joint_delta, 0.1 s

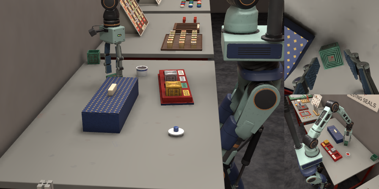R joints -19 42 -11 99 12 39 -45, 534 99 78, 1 0 -100, 73 -68 0, 62. Torso joints 390. Base. Camera 182 1778 614, 13 -93 -35, -99 -13 -3

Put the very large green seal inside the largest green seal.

R504497503508503491496499 B500500500
